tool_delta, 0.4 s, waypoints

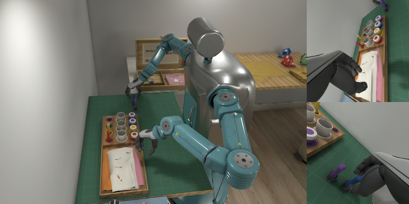R -93 868 1247, 0 100 0, -99 0 -10, 33, tips 15 23 124, 21 71 125, 4 71 126. L -2 769 693, -10 98 -14, 81 0 -59, 30, tips 15 -24 124, 21 -69 125, 4 -69 125. Base. Camera 1696, 2 59 81, 100 -4 0

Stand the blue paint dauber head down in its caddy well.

R500500500500500500488t500506500i500493500m500492500 L500499500501499501499t500500500i500501500m500500500 B500500500
